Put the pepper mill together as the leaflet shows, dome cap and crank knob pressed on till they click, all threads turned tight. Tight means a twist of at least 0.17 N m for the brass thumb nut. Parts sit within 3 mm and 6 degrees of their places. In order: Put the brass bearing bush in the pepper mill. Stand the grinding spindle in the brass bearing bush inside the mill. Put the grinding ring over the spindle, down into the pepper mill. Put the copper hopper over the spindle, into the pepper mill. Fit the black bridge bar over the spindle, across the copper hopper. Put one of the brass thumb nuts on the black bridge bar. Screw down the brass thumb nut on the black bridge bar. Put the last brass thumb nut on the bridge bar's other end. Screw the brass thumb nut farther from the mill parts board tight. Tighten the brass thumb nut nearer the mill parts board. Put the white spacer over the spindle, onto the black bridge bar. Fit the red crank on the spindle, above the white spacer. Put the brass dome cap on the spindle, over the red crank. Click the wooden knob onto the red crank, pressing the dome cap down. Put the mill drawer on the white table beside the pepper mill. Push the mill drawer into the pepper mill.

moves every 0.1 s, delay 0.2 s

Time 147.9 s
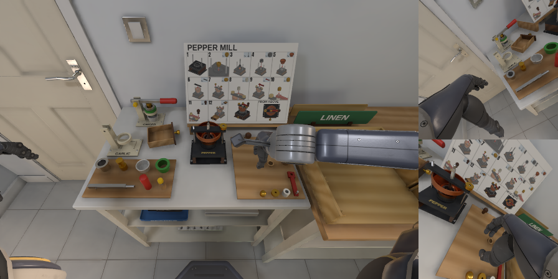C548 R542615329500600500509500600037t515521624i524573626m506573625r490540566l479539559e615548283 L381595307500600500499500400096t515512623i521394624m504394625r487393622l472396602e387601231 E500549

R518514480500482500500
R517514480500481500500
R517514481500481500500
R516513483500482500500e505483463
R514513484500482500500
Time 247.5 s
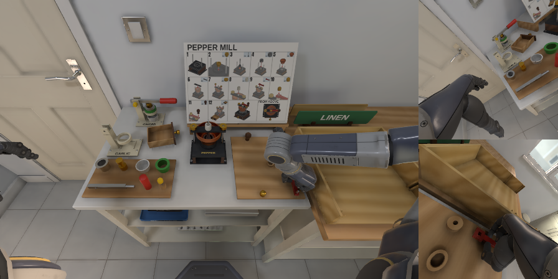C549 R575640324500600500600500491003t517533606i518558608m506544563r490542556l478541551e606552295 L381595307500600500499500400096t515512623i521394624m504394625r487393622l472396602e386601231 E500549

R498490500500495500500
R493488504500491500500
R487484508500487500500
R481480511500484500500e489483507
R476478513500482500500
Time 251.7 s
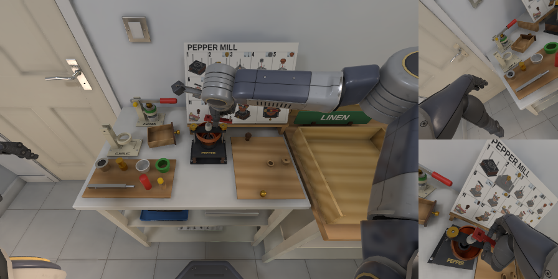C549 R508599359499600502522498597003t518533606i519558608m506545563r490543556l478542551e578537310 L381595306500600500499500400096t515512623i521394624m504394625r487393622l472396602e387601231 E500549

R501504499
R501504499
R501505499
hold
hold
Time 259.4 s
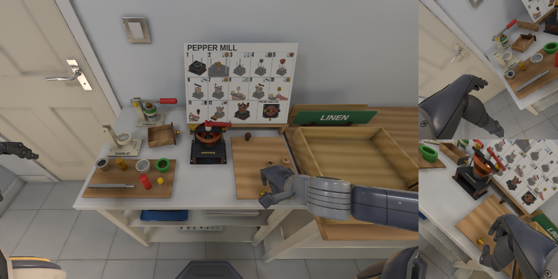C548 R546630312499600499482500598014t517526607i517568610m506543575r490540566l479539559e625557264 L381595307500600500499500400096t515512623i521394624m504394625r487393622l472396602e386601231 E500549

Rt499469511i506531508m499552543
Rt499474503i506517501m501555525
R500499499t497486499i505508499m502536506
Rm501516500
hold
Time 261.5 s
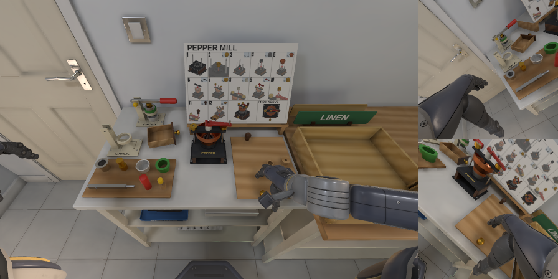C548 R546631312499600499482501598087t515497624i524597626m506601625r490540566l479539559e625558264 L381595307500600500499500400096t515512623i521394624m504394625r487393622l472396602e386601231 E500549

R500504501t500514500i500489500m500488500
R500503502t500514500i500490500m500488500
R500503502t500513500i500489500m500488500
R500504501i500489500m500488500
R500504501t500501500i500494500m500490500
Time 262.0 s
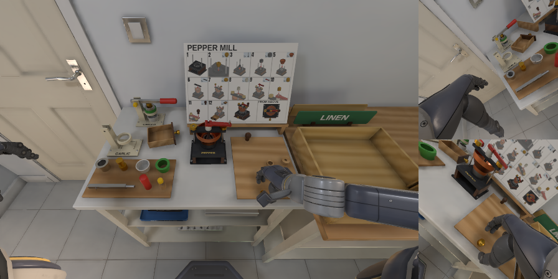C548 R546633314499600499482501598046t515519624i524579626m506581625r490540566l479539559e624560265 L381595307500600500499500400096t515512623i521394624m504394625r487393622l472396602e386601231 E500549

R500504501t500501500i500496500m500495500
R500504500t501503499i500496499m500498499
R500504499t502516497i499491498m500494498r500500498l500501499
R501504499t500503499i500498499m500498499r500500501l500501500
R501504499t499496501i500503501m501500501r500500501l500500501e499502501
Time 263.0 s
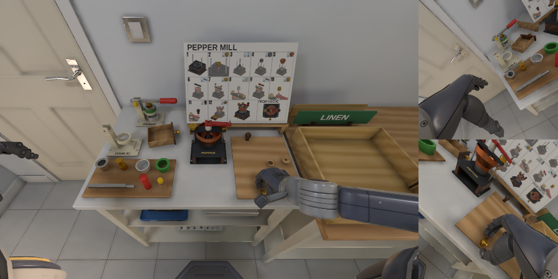C548 R546637314500600499482501598032t515523624i524570626m507570625r490540566l479539560e624563266 L381594307500600500499500400096t515512623i521394624m504394625r487393622l472396602e386601231 E500549

hold
hold
Rt500505500i500495500m500496500
Rm500495500
Rt500505500i500494500m500495500
Rt500504500i500494500m500495500
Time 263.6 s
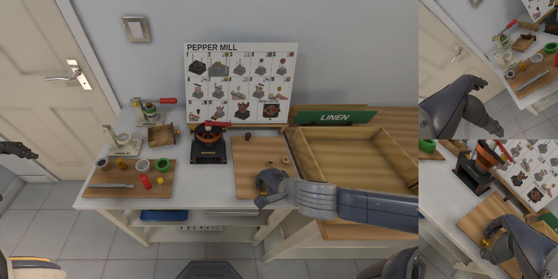C548 R546638314499600499482500598026t515527624i524567626m507567625r490540566l479539560e624564266 L381594307500600500499500400096t515512623i521394624m504394625r487393622l472396602e386601231 E500549

Rt500504500i500494500m500495500
Rt500504500i500494500m500495500
Rt500504500i500494500m500495500
Rt500499500i500493500m500499500
Rt500504499i499497499m499498499
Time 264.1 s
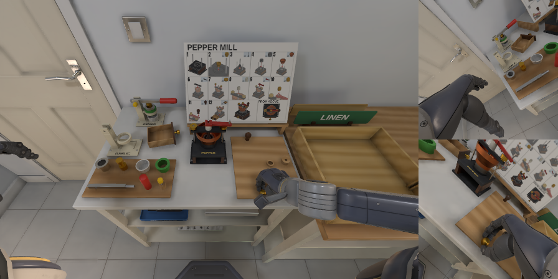C548 R546638314499600500482500598015t515531625i524560626m507560626r490540566l479539560e624564266 L381594307500600500499500400096t515512623i521394624m504394625r487393622l472396602e386601231 E500549

Rt501511497i499496498m499496498r500500498l500500498
Rt502517495i498495497m499494497r500500497l501500497
Ri499493497m500494497r500500497
R501499499i498491497m500493497r500500497l501501497
R501492499r500500497
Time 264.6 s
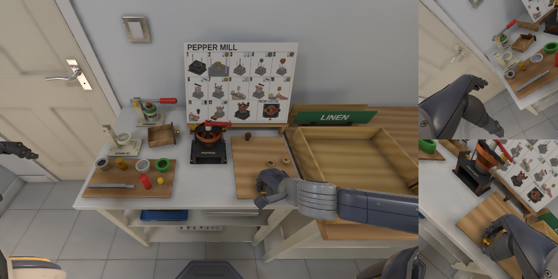C548 R546638314499600499482500598011t515534624i524559626m506559625r490540563l479539557e624564266 L381594307500600500499500400096t515512623i521394624m504394625r487393622l472396602e386601231 E500549

R499484500t501513496r500500497l500500498
R494479506500501500500r500500497l500500498
R488476513
R482473521r500501497l500501498e486480532
R477469527
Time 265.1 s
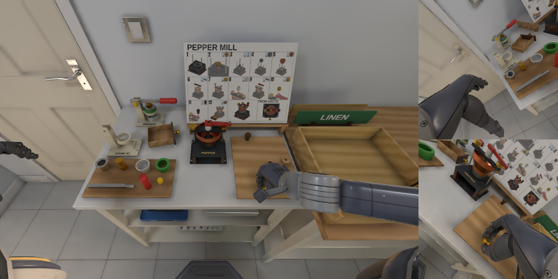C548 R543630317499600499483501599011t515533624i524559626m506559625r490540559l479540554e622559271 L381594307500600500499500400096t515512623i521394624m504394625r487393622l472396602e386601231 E500549

R473468530500501500500
R472468531r499501499l500501499
R472469531
R472470531e471484529
R471470531r500501499e470485527
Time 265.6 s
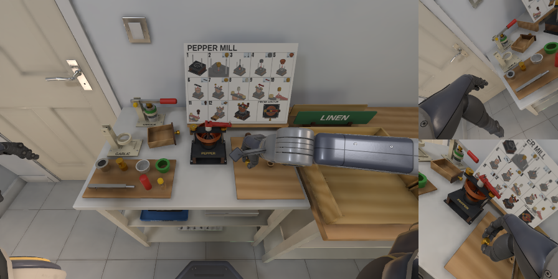C548 R529613334500600499484501599011t515533624i524559626m506559625r490542557l478541552e610549290 L381595307500600500499500400096t515512623i521394624m504394625r487393622l472396602e387601231 E500549

R471470532500501500500e470487525
R472472533e469489523
R472473533e468491521
R472475532501501501500e468494519
R474478529e469495516
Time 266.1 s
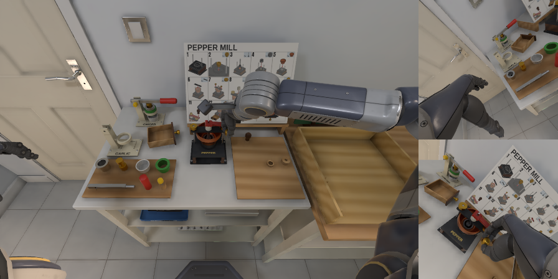C549 R513597352500600498485502599011t515533624i524559626m506559625r490542556l478542551e593542304 L381595307500600500499500400096t515512623i521394624m504394625r487393622l472396602e387601231 E500549

R480486523e475497512
R487495515
R495505507
R500510502
R502507499
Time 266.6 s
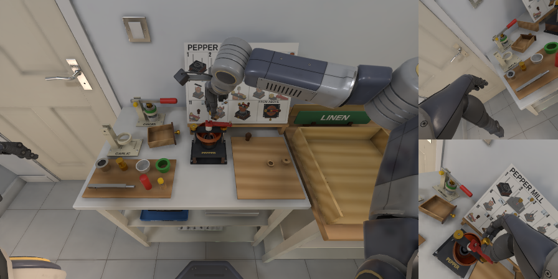C549 R503592364499600498485501599011t515533624i524559626m506559625r490542556l478542551e582541310 L381595306500600500499500400096t515512623i521394624m504394625r487393622l472396602e387601231 E500549

hold
R501500499500501500500
hold
hold
R501499498
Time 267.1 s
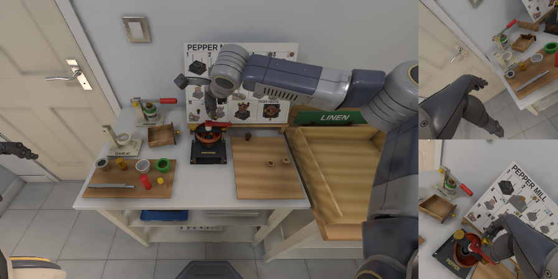C549 R503594364499600499486501599011t515533624i524559626m506559625r490542556l478542551e582542310 L381595306500600500499500400096t515512623i521394624m504394625r487393622l472396602e387601231 E500549

R500499497
R499499495
R497499494
R497499494501500501500
R497500494t500514496m500494498l500500499
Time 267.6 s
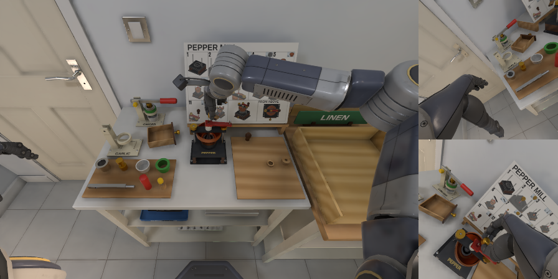C549 R502594362499600499486501599011t515533624i524559626m506559625r490542556l478542551e581542310 L381595306500600500499500400096t515512623i521394624m504394625r487393622l472396602e387601231 E500549

R498501495
R499502495
R499504496
R500505497
R501505498
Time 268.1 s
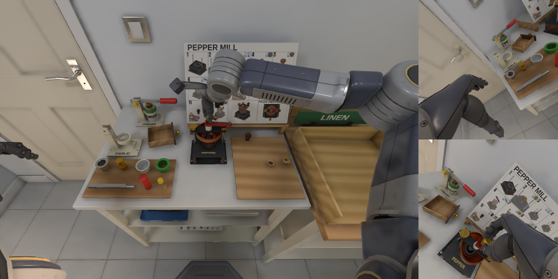C549 R500595360498600499486500599011t513533624i524559626m506560625r490542556l478542551e581543311 L381595306500600500499500400096t515512623i521394624m504394625r487393622l472396602e387601231 E500549

R501505499
R501505499e500500500
hold
hold
hold
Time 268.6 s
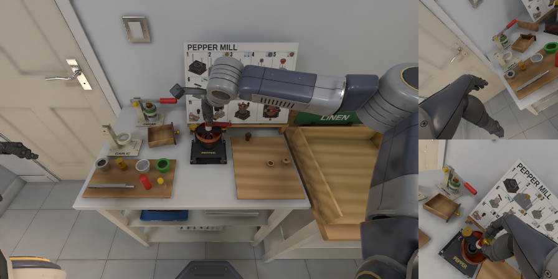C549 R500598360498600499486500599011t513533624i524559626m506560625r490542556l478541551e581543311 L381595306500600500499500400096t515512623i521394624m504394625r487393622l472396602e387601231 E500549

Rt503513496m500493497r500501500
hold
hold
hold
hold
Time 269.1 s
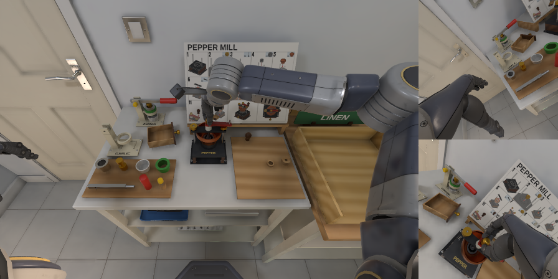C549 R500598360498600499486500599011t514533624i524559626m507559625r490543556l478541551e581543311 L381595306500600500499500400096t515512623i521394624m504394625r487393622l472396602e387601231 E500549

hold
hold
hold
hold
hold
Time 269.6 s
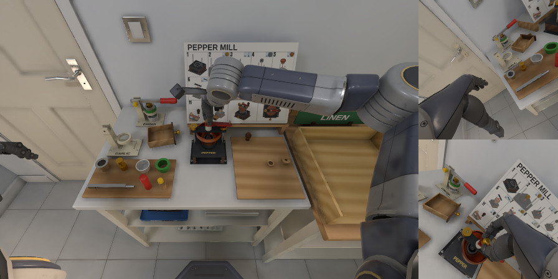C549 R500598360498600499486500599011t514533624i524559626m507559625r490543556l478541551e581543311 L381595306500600500499500400096t515512623i521394624m504394625r487393622l472396602e387601231 E500549

hold
hold
hold
Rt502511497i499493498m500495498
Rt501504499i500497499m500498499
Rt500499500i500501500m500501500
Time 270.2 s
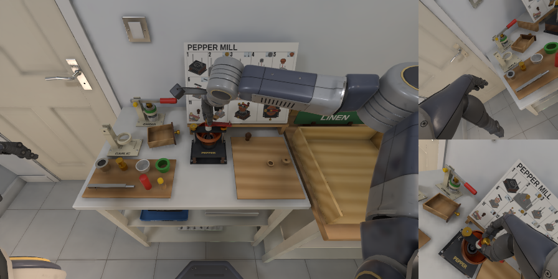C549 R500598360498600499486500599011t514533624i524559626m507559625r490543556l478541551e581543311 L381595306500600500499500400096t515512623i521394624m504394625r487393622l472396602e387601231 E500549

Rt500498500i499502500m500502500
Rt500497500i499503500m500503500
Rt500496500i500504500m500504500
Rt500490500i500512500m500512500r500500503l500499501
Rr500497506l501498505
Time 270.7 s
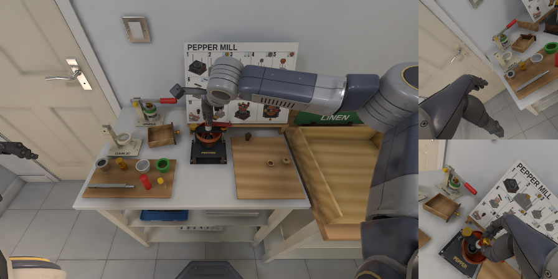C549 R500598360498600499486500599019t514529624i524562626m507563625r490543556l478541551e581543311 L381595306500600500499500400096t515512623i521394624m504394625r487393622l472396602e387601231 E500549

Rt501494500r500499504l501499504
Rm500502500r500498505l501499506
Rr500499505
Rr500498503l500499504
R501499499r500500502l500500502
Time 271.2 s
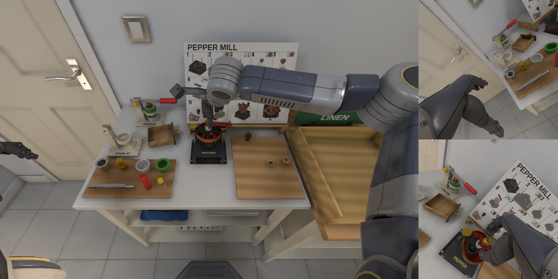C549 R500598360498600499486500599038t515521624i524573626m507574626r490540564l479539558e581543311 L381595306500600500499500400096t515512623i521394624m504394625r487393622l472396602e387601231 E500549

R501492499
R501484499
R502484499501502501500
R503489499500505501500
R507492501500510502500
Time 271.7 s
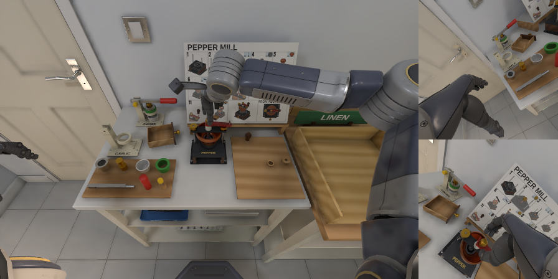C549 R500593360498600500487500599038t515520625i524573626m507574626r490540566l479539560e581541310 L381595306500600500499500400096t515512623i521394624m504394625r487393622l472396602e387601231 E500549

R510492503500514503500e500492498
R515493504500516503500
R519494505500517503500
R521496505500517503500
R522498506501517503500
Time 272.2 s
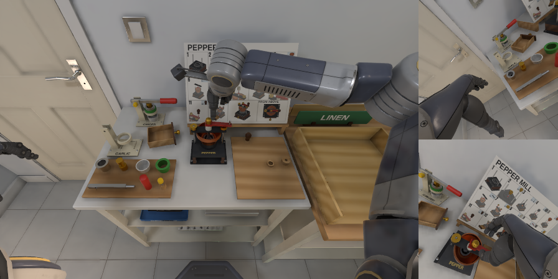C548 R506590362493600501513500599038t515520625i524573626m507574626r490540566l479539560e582538309 L381595306500600500499500400096t515512623i521394624m504394625r487393622l472396602e387601231 E500549

R522500506501517503500
R522501506501517503500e505498497
R523503507501518503500e505498497
R523504506501518503500
R523507506502517502500
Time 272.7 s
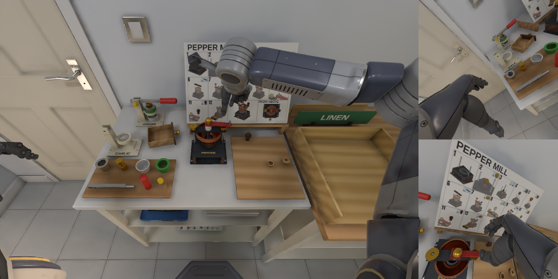C549 R518590366488599506545500589038t515520625i524573626m507574626r490540566l479539560e585538308 L381595306500600500499500400096t515512623i521394624m504394625r487393622l472396602e387601231 E500549

R523509506502517502500
R523511506502517503500
R523514506502518502500e502506501
R521518506502518502500e500507502
R519522505503517502500e499511503
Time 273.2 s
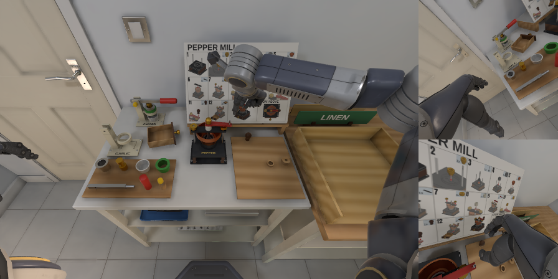C549 R530596371487598514572500569038t515520625i524573626m507574626r490540566l479539560e587541307 L381595306500600500499500400096t515512623i521394624m504394625r487393622l472396602e387601231 E500549

R519528504503517502500e499516504
R518533504502517502500e498520505
R513539503502515501500e493521507
R509541502502513501500
R505533500502509501500
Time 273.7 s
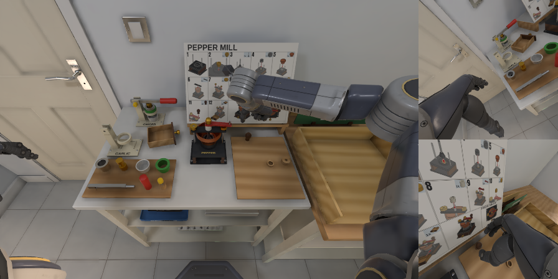C549 R539612374489597522590500543038t515520625i524573626m507574626r490540566l479539560e586550310 L381595306500600500499500400096t515512623i521394624m504394625r487393622l472396602e386601231 E500549

R502523499501505500500
R501511499
R501503499
hold
hold
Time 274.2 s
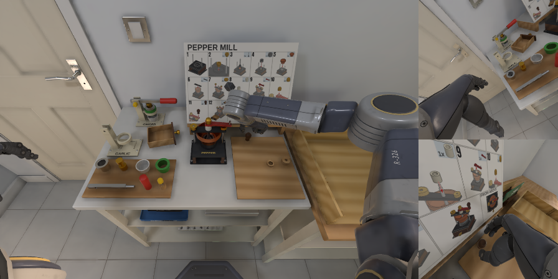C549 R541624374491597525594500535038t515520625i524573626m507574626r490540566l479539560e584557311 L381595306500600500499500400096t515512623i521394624m504394625r487393622l472396602e387601231 E500549

R504507500
R507515502
R507517502e500507500
R504515501e498505501
R502513499
R501511498
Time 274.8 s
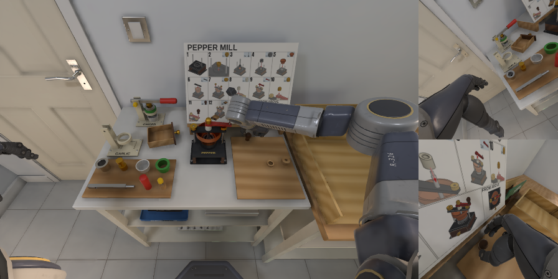C549 R543630375491597524594500535038t515520625i524573626m507574626r490540566l479539560e584559311 L381594306500600500499500400096t515512623i521394624m504394625r487393622l472396602e386600231 E500549

R501506499
hold
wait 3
Li501500500r500508501l500501501
Li502500500m501500500r500538496l502520507
Li502500500m502500500r502562471l505552498
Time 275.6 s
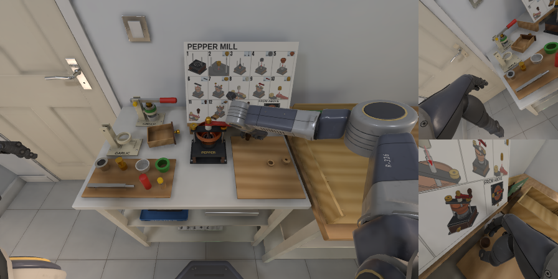C549 R543633375491597524594500535038t515520625i524573626m507574626r490540566l479539560e584561311 L381594306500600500499500400096t515512623i521394624m504394625r487393622l472396602e386600231 E500549

Lr502552450l507561471
Lr503524452l505539452
Ll502512465
Ll500499484
hold
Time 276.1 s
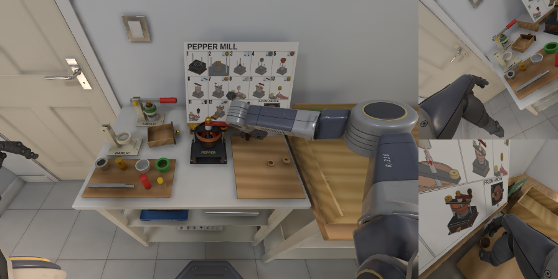C549 R543633375491597524594500535038t515520625i524573626m507574626r490540566l479539560e584561311 L381594306500600500499500400096t515512623i523394624m506394625r490460570l479462569e386600231 E500549

Rt500509500i500490500m500491500 Lt500495501i500508501m500505500l500499497
Rt500512500i500486500m500487500
Rt500512500i500486500m500487500 Lt500495501i501507500m500505500
Rt500504500i500495499m500494499 Lt500493500i501505500m500505500
Rt501505498i499496498m499499498 Lt500494500i500505500m500505500
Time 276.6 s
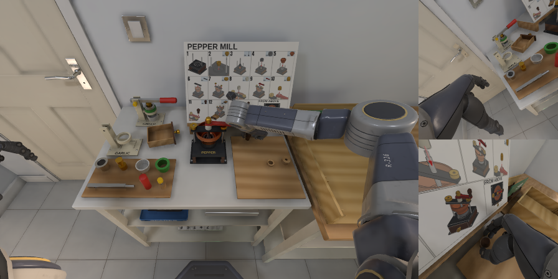C549 R543633375491597524594500535021t515528625i524564626m507564626r490540566l479539560e584561311 L381594306500600500499500400092t515508624i523402625m506398625r490460566l478461560e386600231 E500549

Rt501511497i499495498m499497498r500500498l500500498 Lt500495500i500506500m500505500
Rt502517495i499492498m499495498r500500497l501500497 Lt500494500i500506500m500505500
Ri499491497m500494498r500500497 Lt500494500i500506500m500505500
Rt502516496i498490497m500493498r500500497l501501497 Lt500494500i500506500m501505500
Rr500500497 Lt500495500i500506500m501505500
